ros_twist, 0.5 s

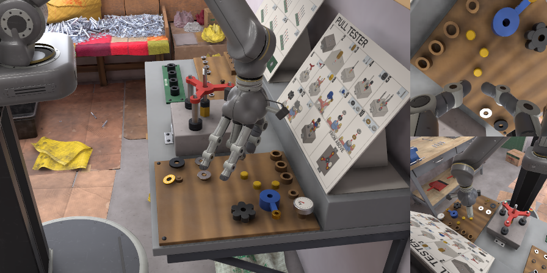R 547 -283 87, 0 0 -100, -82 -57 0, 15, tips 0 -24 174, 30 121 160, 0 14 175, -30 120 161. Camera 220 -1124 716, 22 81 -55, 97 -26 0

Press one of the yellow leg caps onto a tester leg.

twist: {linear: {x: 0.000, y: 0.001, z: -0.062}, angular: {x: 0.00, y: 0.00, z: 0.00}}
gripper: {position: 0.029}
thumb: {thumb_x: 0.000, thumb_y: 0.000, thumb_z: 0.000}
index: {index_x: 0.000, index_y: 0.003, index_z: -0.002}
middle: {middle_x: 0.000, middle_y: 0.002, middle_z: 0.000}
ring: {ring_x: 0.000, ring_y: 0.000, ring_z: 0.000}
